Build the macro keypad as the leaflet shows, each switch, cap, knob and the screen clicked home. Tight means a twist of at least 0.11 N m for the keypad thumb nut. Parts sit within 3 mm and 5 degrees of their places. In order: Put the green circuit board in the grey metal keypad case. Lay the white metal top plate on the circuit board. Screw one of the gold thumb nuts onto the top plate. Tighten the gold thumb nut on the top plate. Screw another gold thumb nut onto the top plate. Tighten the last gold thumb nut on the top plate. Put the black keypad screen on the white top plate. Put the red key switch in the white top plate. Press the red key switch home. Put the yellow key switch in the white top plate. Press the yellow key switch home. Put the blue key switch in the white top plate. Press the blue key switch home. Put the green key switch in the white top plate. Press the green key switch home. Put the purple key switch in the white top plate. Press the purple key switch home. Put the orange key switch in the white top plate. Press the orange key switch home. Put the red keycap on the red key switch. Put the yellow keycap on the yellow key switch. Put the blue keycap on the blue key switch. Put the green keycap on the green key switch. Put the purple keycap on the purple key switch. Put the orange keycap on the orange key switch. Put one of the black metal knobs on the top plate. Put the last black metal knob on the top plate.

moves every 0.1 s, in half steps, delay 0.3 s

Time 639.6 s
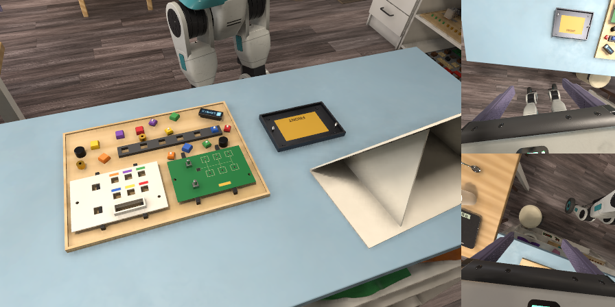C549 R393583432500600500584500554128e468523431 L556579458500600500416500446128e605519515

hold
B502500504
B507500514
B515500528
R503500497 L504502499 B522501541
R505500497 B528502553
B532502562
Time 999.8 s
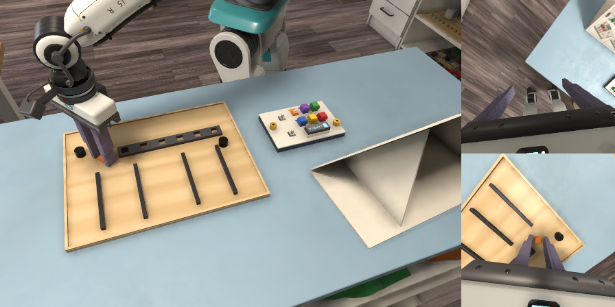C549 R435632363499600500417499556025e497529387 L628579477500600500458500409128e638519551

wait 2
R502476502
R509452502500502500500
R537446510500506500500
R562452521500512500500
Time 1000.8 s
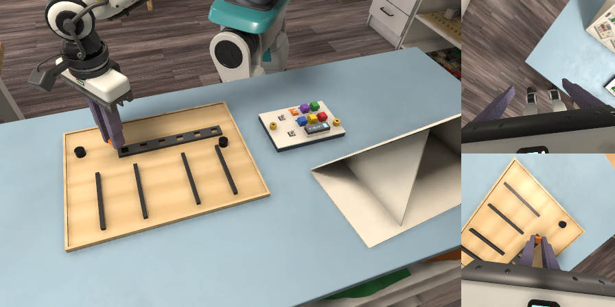C549 R445621366499600499421500561018e509524386 L628579477500600500458500409128e638519551

R602492534502518498500
R602494534504518499500
R602494534502518500500
R603494536502518500500
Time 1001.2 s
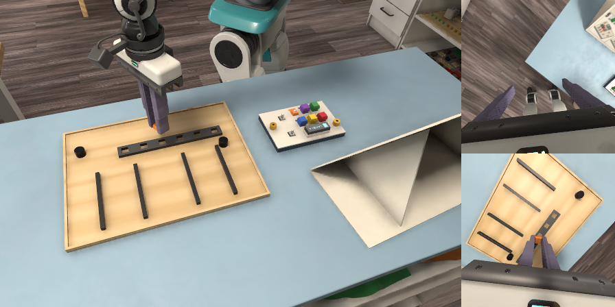C549 R467618373499600499430501571018e530516388 L628579477500600500458500409128e638519551

R603494536502518498500
R602496534502518498500
R602500534502518500500
R600500535502518500500
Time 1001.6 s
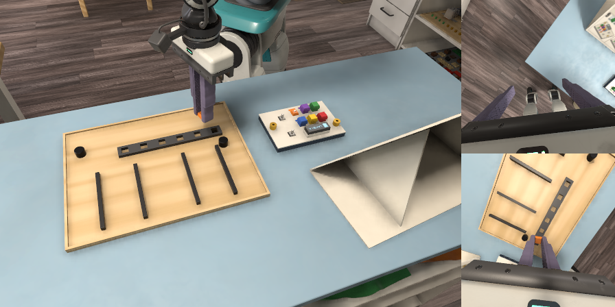C549 R490616381499600499441500580018e549510397 L628579477500600500458500409128e638519551

R600500535500518498500
R602502534500518498500
R602502534502518500500
R598504533502518500500
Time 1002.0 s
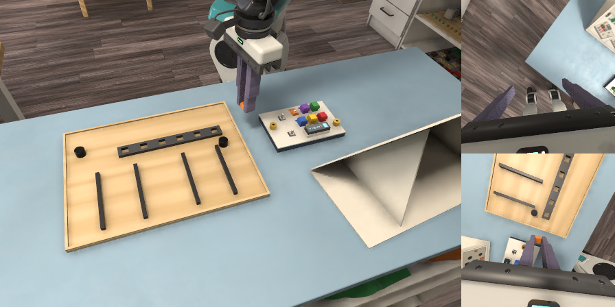C549 R512616389499600500453500588018e567505412 L628579477500600500458500409128e638519551

R582516529502516498500
R562532521502512498500
R535540511
R513538503500502500500
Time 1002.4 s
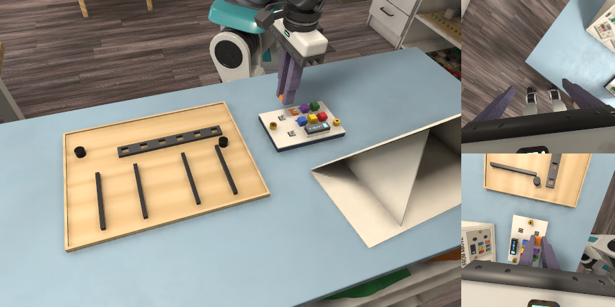C549 R534617396499600500465500594018e579503431 L628579477500600500458500409128e638519551

R500524502
R500508500
hold
hold
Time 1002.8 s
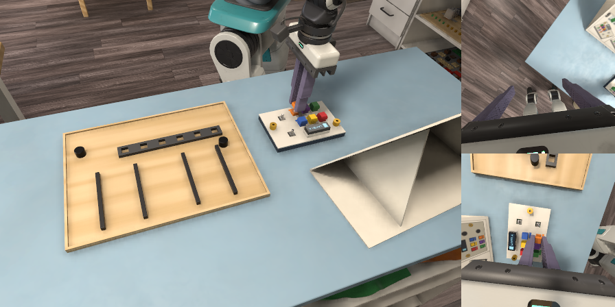C549 R540625398499600500469500595018e583507436 L628579477500600500458500409128e638519551

hold
R498504500
R498508500
R500510498
R500510500
R500508500
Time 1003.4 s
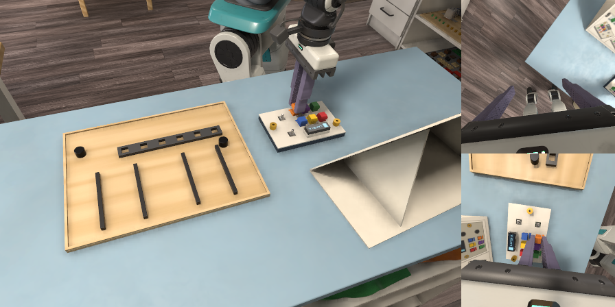C549 R540626398500600500469500595018e583508435 L628579477500600500458500409128e638519551

R500508500
hold
hold
hold
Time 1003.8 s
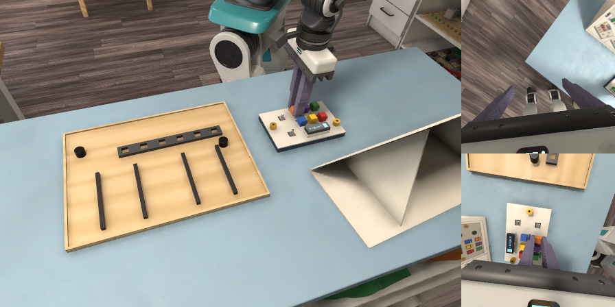C549 R540628398500600500469500595018e583510434 L628579477500600500458500409128e638519551

R500508500
R500514500
R500520500
R500522500
R500522500
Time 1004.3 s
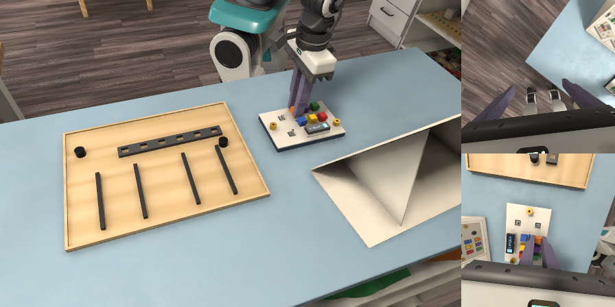C549 R540628398500600500469500595018e583510434 L628579477500600500458500409128e638519551

R500520500
R500508500
R500496500
R500494500
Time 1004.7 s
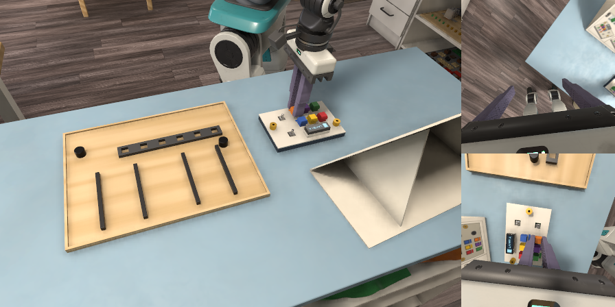C549 R540628398500600499469500595018e583511434 L628579477500600500458500409128e638519551

hold
hold
hold
R500496500
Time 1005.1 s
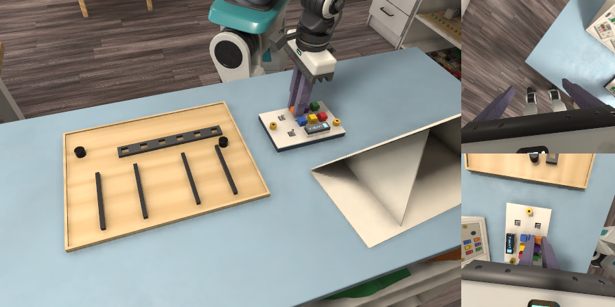C549 R540628398500600500469500595018e583511434 L628579477500600500458500409128e638519551

hold
hold
R500496500500500500510
R500496500500500500505
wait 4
R498488500
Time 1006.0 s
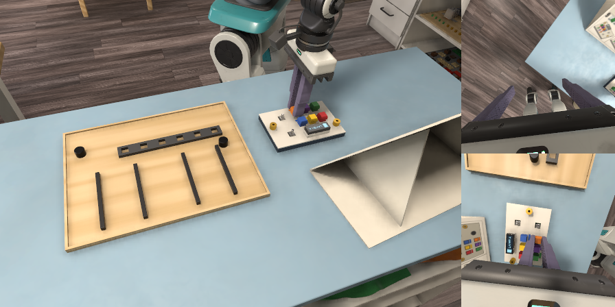C549 R540628398500600500469500595018e583511434 L628579477500600500458500409128e638519551

R494466499
R474454494500500500509
R441456485
R415470476e460484433
